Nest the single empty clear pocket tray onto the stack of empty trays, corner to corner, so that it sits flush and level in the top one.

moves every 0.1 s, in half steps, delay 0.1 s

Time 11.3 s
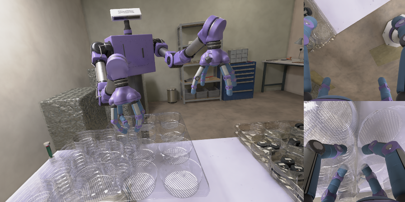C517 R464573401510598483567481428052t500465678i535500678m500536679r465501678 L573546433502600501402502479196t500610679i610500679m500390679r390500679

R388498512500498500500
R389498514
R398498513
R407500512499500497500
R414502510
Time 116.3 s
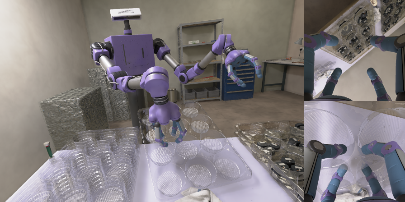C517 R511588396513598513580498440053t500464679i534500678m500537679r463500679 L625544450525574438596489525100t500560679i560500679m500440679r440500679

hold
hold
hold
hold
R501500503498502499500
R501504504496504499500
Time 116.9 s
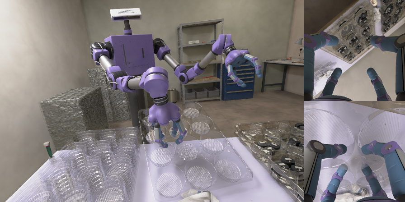C517 R510589395513598512580497440053t500464679i534500678m500537679r463500679 L625544450525574438596489525100t500560679i560500679m500440679r440500679

R498510506494508498500
R498516506491510497500
R496522505486514497500
R494524504484516497500
R492526499485514499500
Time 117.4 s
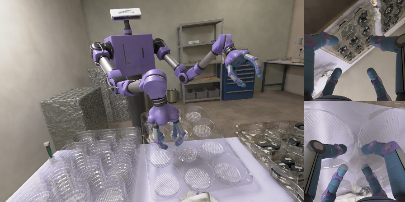C517 R510593396515599502574491433053t500464679i535500678m500537679r464500679 L625544450525574438596489525100t500560679i560500679m500440679r440500679

R489526494485512499500
R490524492485512499500
R491524497485512499500
R500514513490506499500
R508506530494500498500
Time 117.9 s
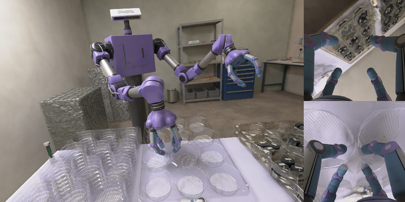C517 R507600395514598488566481427053t500464679i535500678m500537679r464500679 L625544450525574438596489525100t500560679i560500679m500440679r440500679

R516500533496496499500
R519502524498496499500
R526500511498494499500
R525502500498492499500
R525500494498490499500t500511496r514497494
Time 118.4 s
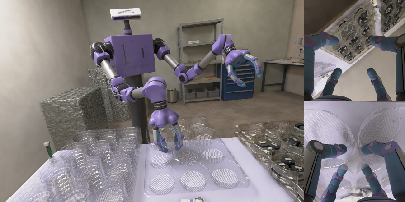C517 R512601401515598485569479430053t500464679i535500678m500537679r464500679 L625544450525574438596489525100t500560679i560500679m500440679r440500679

R524500492498488499500
R524500492499488497500
R523500489501490498500
R515500482501492498500
R509498474499492497500
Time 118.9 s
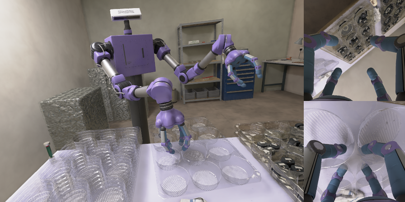C517 R519601398516598487575479438053t500464679i535499679m501536679r464500678 L625544450525574438596489525100t500560679i560500679m500440679r440500679

R504500478
R503500486
hold
hold
hold
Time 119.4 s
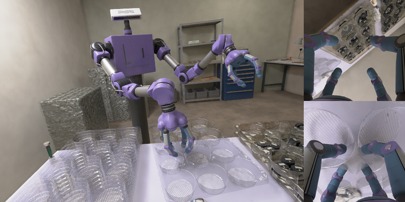C517 R520602394517598486577478440053t500463679i535499679m501536679r464499678 L625544450525574438596489525100t500560679i560500679m500440679r440500679

R498498499
R494498498
R489498494500504500500
R486498493500506500500
R482498490501506498500
R479498488501508498500
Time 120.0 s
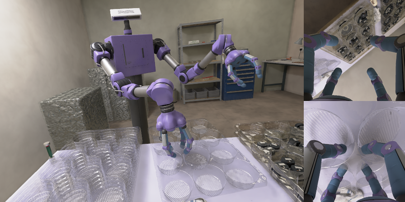C517 R518602393516598486575479438053t500463679i535499679m501536679r464499678 L625544450525574438596489525100t500560679i560500679m500440679r440500679

R478498484501508498500
R481498483500508500500
R481498481498508499500
R482500479498508499500
R480502478498508499500
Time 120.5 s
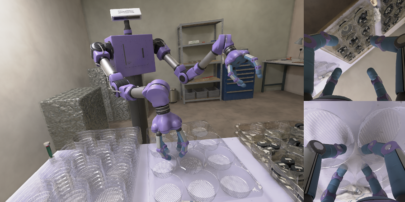C517 R512602388515598485570478432053t500463679i535499679m501536679r464499678 L625544450525574438596489525100t500560679i560500679m500440679r440500679

R483500477499508497500
R486500478499506497500t500513495i485500494m500485494
R490500481498506499500
R492500487
R496500492
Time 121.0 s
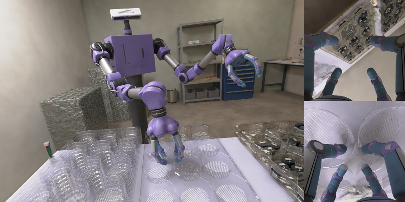C517 R508603383514597483566478428053t500464679i535500679m501536679r464499678 L625544450525574438596489525100t500560679i560500679m500440679r440500679

hold
R500498500
hold
hold
R499500496
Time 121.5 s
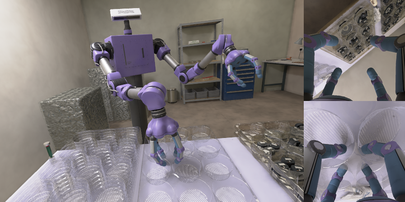C517 R508603382514597482566478428053t500464679i535500679m501536679r464500678 L625544450525574438596489525100t500560679i560500679m500440679r440500679

R497502490498502499500
R495502483496502499500
R495502477496500499500
R494504468496500499500
R494506462496500499500
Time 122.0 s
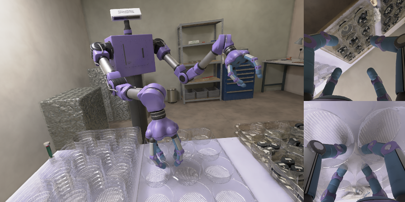C517 R507604378514597481566476428053t500464679i535500679m501536679r464500678 L625544450525574438596489525100t500560679i560500679m500440679r440500679

R495504460494500498500
R497502461
R498502463496500499500
R499500468i484501493m499485494r513497495
R499500478
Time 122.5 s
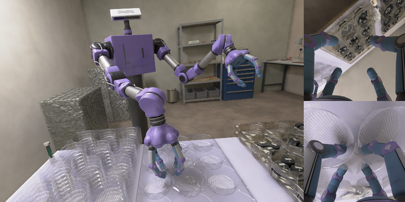C517 R506605368514596478566474429053t500464679i535500679m501536679r464500678 L625544450525574438596489525100t500560679i560500679m500440679r440500679

R500498487498500499500
hold
hold
hold
hold
R501498498
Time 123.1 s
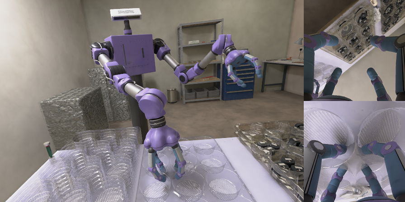C517 R506605365514596477566474429053t500464679i534500679m500536679r464499678 L625544450525574438596489525100t500560679i560500679m500440679r440500679

hold
R501498496
hold
hold
hold
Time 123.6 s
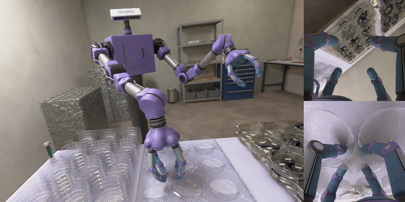C517 R506605365514596477566474429053t500464679i534500679m500536679r464499678 L625544450525574438596489525100t500560679i560500679m500440679r440500679

R501500504
R502498511501500498500
R505496523500500494500
R509492529501500492500i484499493m501485494r513498495
R517490531501500490500
